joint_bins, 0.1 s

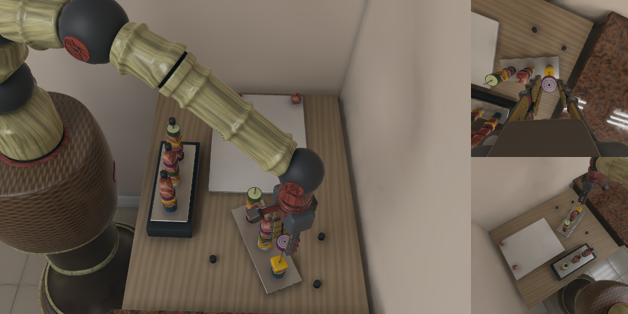R joints 31 21 48 52 1 57 -44, 621 -347 206, 1 0 -100, 23 -97 0, 36. Torso joints 355. Base. Camera 439 -770 1138, 9 58 -81, 99 -13 1

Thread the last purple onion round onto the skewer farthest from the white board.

128 129 128 128 128 127 128 65 128 128 128 128
